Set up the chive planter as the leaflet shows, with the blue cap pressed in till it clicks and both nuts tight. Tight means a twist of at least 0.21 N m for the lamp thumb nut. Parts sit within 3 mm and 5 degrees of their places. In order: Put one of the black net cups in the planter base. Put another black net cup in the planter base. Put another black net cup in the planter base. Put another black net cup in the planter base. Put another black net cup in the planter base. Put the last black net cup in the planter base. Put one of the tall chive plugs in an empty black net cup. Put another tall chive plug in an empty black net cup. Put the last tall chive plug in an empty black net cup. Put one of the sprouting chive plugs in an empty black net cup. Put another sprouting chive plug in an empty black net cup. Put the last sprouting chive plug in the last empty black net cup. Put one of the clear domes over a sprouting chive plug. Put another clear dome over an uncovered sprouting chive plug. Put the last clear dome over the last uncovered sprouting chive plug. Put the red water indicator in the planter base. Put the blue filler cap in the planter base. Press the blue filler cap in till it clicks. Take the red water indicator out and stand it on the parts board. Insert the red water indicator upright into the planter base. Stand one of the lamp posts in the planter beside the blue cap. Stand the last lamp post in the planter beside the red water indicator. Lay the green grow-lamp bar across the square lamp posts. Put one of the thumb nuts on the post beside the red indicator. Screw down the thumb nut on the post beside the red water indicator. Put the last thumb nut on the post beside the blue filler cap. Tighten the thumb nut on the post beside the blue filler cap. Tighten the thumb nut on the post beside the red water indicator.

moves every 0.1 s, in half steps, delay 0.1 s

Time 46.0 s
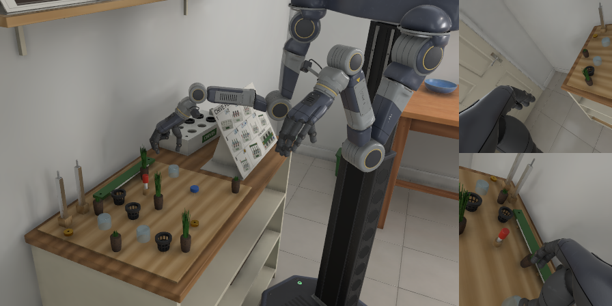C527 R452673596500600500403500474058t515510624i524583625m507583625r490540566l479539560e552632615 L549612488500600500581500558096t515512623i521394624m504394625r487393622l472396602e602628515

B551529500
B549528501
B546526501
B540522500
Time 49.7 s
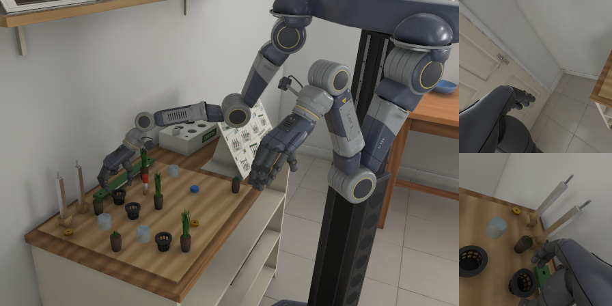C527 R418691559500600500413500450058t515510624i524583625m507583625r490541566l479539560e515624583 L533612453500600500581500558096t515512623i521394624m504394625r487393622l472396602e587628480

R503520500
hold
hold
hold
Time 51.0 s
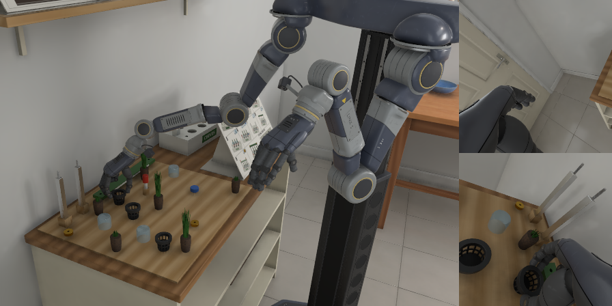C527 R418695559500600500413500450045t515515625i524575626m507575626r490541566l479539560e514624582 L533612453500600500581500558096t515512623i521394624m504394625r487393622l472396602e587628480

Rt500507499i499498499m500498499r500500499l500500499
Rt500512499m500498499r500500497l500500497
Rt500510499i499497500m500497499l501500497
R503490500i500495500m500495499r500500497
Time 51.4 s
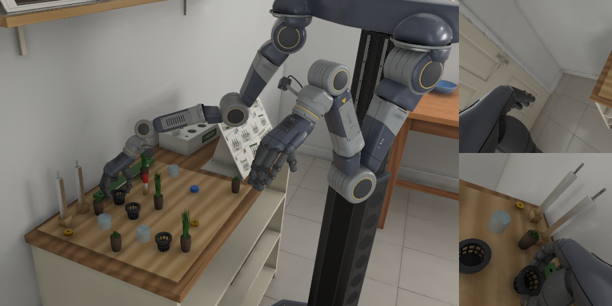C527 R418695559500600500413500450044t515517624i523576625m507576626r490540563l479539557e514624582 L533612453500600500581500558096t515512623i521394624m504394625r487393622l472396602e587628480

R503478500r500500497l501501498
R505456503500506500500l500500498
R506428509500518500500r500500497l500500498
R509412519500528500500t501509499l500500498
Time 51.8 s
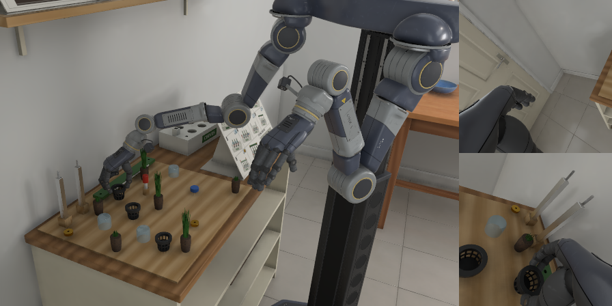C527 R418685560500600500410500456044t515516625i524575626m507575626r490540560l479540555e517626583 L533612453500600500581500558096t515512623i521394624m504394625r487393622l472396602e587628480

R514406535500534500500r500501497l500501498
R517410552500536500500
R519418563500536500500l500501498
R522428572501534498500r499501498
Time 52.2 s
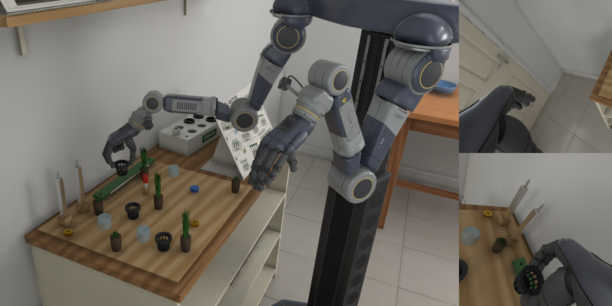C527 R421666570499600500402499481044t515516625i524575626m507575626r490541558l479541553e523628583 L533612453500600500581500558096t515512623i521394624m504394625r487393622l472396602e586628480

R526436580501534498500
R527444586500536500500
R528454591500536500500
R530462595501534498500
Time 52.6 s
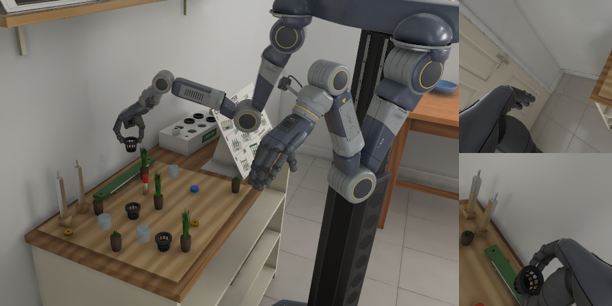C527 R427654589499600500400499508044t515516625i524575626m507575626r490542556l478541551e526629584 L533612453500600500581500558096t515512623i521394624m504394625r487393622l472396602e586628480

R532470596501534498500
R531478598498534499500e503498517
R530486600500534500500
R531490601501534498500
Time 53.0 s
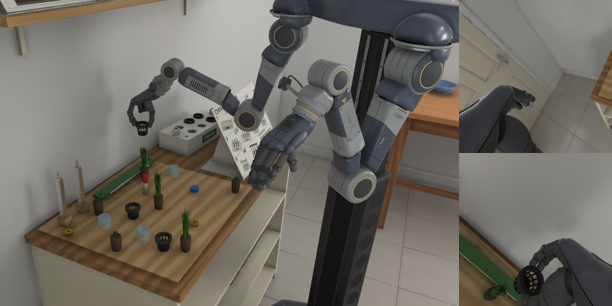C527 R433649611499600500406499534044t515516625i524575626m507575626r490542556l478541551e528629587 L533611453500600500581500558096t515512623i521394624m504394625r487393622l472396602e587628480

R532496599501536498500
R532498599500536500500
R532498599500534500500
R532498599502534501500
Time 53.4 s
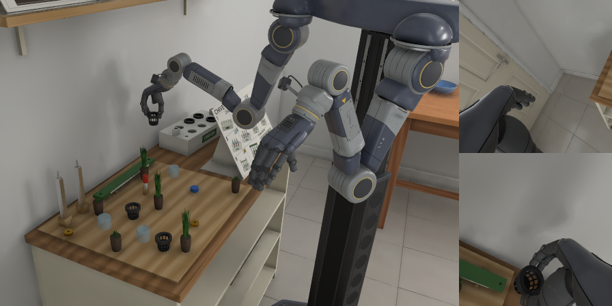C527 R440649634500600499419500558044t515516625i524575626m507575626r490542556l478541551e526628590 L533612453500600500581500558096t515512623i521394624m504394625r487393622l472396602e587628480

R532498599502534501500
R531498601500534500500
R531500601501536498500
R531504598503536500500
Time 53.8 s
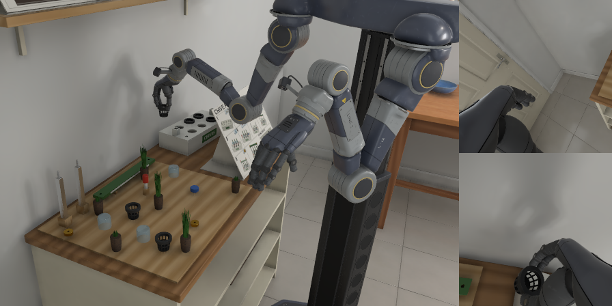C527 R446649656500600499437500578043t515517625i524574626m507575626r490542556l478541551e523626595 L533612454500600500581500558096t515512623i521394624m504394625r487393622l472396602e587628480

R532512596502534501500
R531524594500534500500
R529538590500534500500e487482535
R525552582502534501500
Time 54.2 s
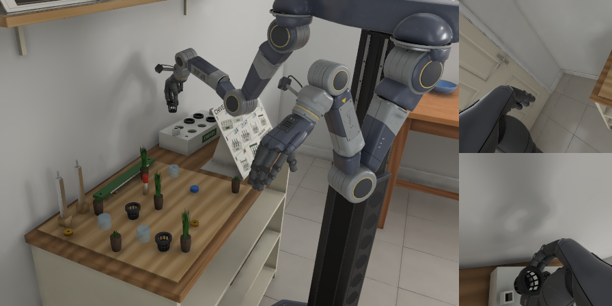C527 R452655677500600499460501591043t515517625i524574626m507575626r490542556l478541551e519622602 L533612453500600500581500558096t515512623i521394624m504394625r487393622l472396602e587628480

R525568572503536500500
R519574553503532500500
R511572530502528501500
R506552512502520501500
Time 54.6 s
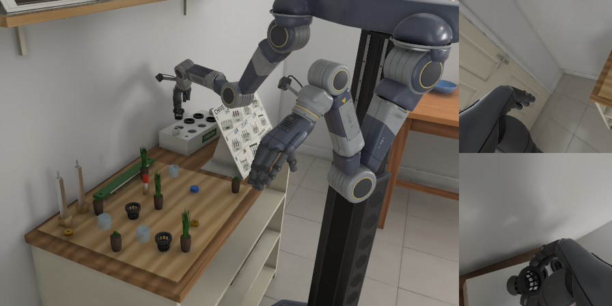C527 R456670690500600499483501599043t515517625i524574626m507575626r490542556l478541551e516618607 L533611454500600500581500558096t515512623i521394624m504394625r487393622l472396602e586628480

R503522502
hold
R504498498
hold
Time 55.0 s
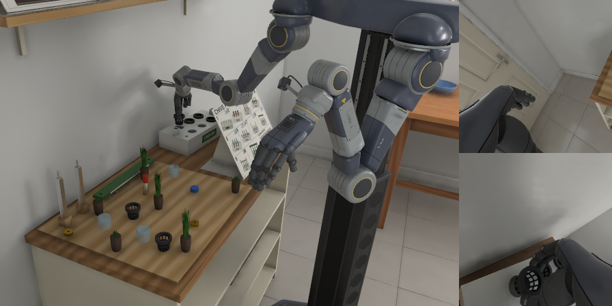C527 R456673690500600500487500599043t515517625i524574626m507575626r490542556l478541551e516617607 L533612453500600500581500558096t515512623i521394624m504394625r487393622l472396602e586628480

hold
R500514500
R499530502
R500536500
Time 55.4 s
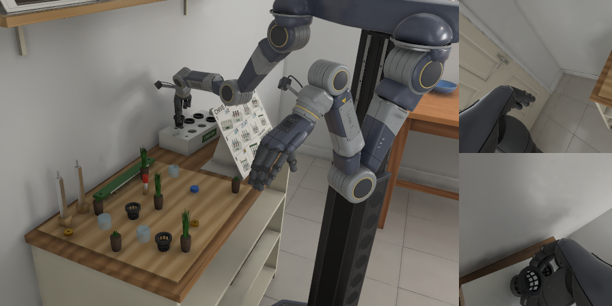C527 R456677690500600500487500599043t515517625i524574626m507575626r490542556l478541551e515617608 L533612453500600500581500558096t515512623i521394624m504394625r487393622l472396602e586628480

R503536500
R503530500
R504522498
R504512498
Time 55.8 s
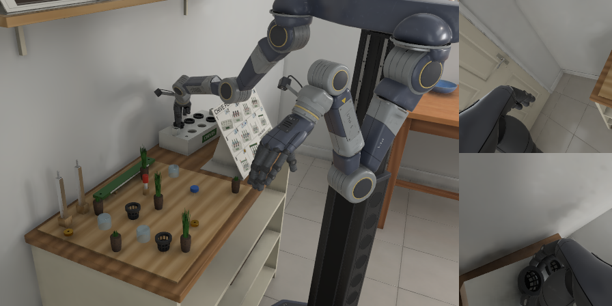C527 R456684690500600500487500599043t515517625i524574626m507575626r490542556l478541551e515615610 L533612454500600500581500558096t515512623i521394624m504394625r487393622l472396602e586628480

hold
hold
hold
hold
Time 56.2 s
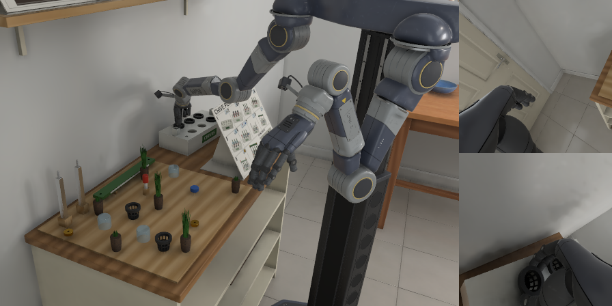C527 R456685690500600500487500599043t515517625i524574626m507575626r490542556l478541551e515615610 L533612453500600500581500558096t515512623i521394624m504394625r487393622l472396602e586628480

R503496500t500507499i499497499m500496499r500501500
Rt500502500i500499500m500499500
R503494500t500499500i500501500m500501500r500499500
R503492500t500498500i500502500m500502500r500499500
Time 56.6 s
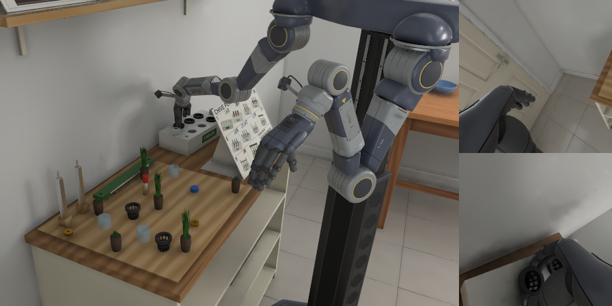C527 R456684690500600500487500599045t515516625i524575626m507576626r490542556l478541551e515615610 L533612453500600500581500558096t515512623i521394624m504394625r487393622l472396602e586628480

R503484500t500497500i500504500m500503500
R502470497t500496500i500505500m500504500
R502448484500496500500t500495500i500507500m500506500r500499504l500499502
R499432467500492500500t500497500l500498505
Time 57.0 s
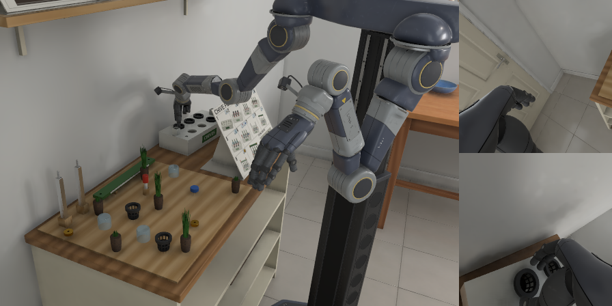C527 R456678689500600500485500599054t515511625i524581626m507581626r490541557l478541552e516618607 L533611454500600500581500558096t515512623i521394624m504394625r487393622l472396602e586628480

R495430442500488500500r500499507l500499504
R492438421500486500500
R490448407498486499500r500500504l501500502
R489458401498486499500
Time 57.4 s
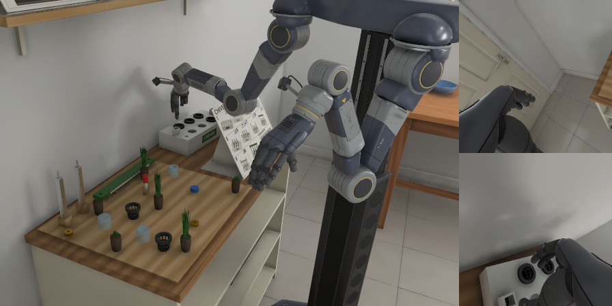C527 R453664673500600501476499597059t515510625i524584626m507583626r490540564l478540556e520624597 L533612453500600500581500558096t515512623i521394624m504394625r487393622l472396602e586628480

R489466399498486499500r500500502
R487472397498486499500l500500502
R485478396499486502500
R487482395499486502500
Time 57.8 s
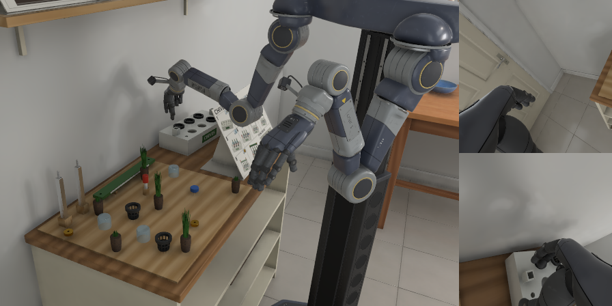C527 R450658650499600501466499594059t515510625i524584626m507583626r490540566l478539559e526629588 L533612453500600500581500558096t515512623i521394624m504394625r487393622l472396602e586628480

R488484393498486499500
R487488395498486499500
R487492395498486499500e518506486
R488496396500486500500
